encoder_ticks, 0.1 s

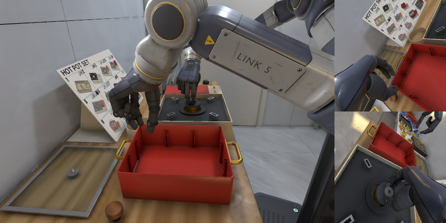R joints 20 60 -83 89 80 -64 -35, 403 69 108, 0 -1 -100, -10 100 -1, 20, tips 14 30 124, 24 65 125, 7 65 125, -9 40 60, -21 40 54. L joints 102 57 -69 106 75 -81 -22, 382 431 192, 0 0 -100, -97 26 0, 24, tips 15 -27 124, 24 -66 125, 7 -66 125, -10 -40 66, -21 -39 60. Torso joints 609. Base. Camera 161 735 399, 42 -80 -43, -89 -45 -5
2281,2732,1106,3056,2954,1316,1654,20,14,30,124,24,65,125,7,65,125,-9,40,60,-21,40,54,3211,2701,1258,3254,2906,1123,1799,24,15,-27,124,24,-66,125,7,-66,125,-10,-40,66,-21,-39,60,609,0,0,2048

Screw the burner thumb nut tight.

2315,2682,1084,3165,2703,1340,2026,5,17,43,121,23,57,123,6,59,123,-9,41,57,-21,40,52,3210,2701,1258,3252,2906,1124,1798,24,15,-27,124,24,-66,125,7,-66,125,-10,-40,66,-21,-39,60,609,0,0,2048
